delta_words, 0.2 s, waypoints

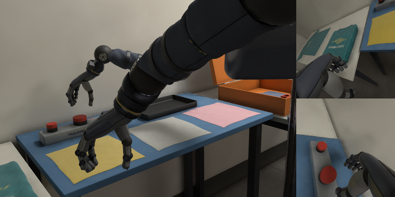R -292 322 1166, -3 100 0, -99 -3 16, 61, tips 15 8 124, 21 85 125, 4 85 125, -13 85 121, -27 85 109. L -101 298 583, 0 100 1, 98 0 -21, 57, tips 15 -10 124, 21 -83 126, 4 -83 125, -13 -83 122, -28 -85 109. Base. Camera 441, -1 26 96, 100 6 0

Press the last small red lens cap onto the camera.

R right 9 up 4 away 48 ccw 7 close 15t500516499i500491500m500496500r500498500l500500500 L away 1 tipaway 0 close 1i500500500m500500500r500500500l500500500 B500500500
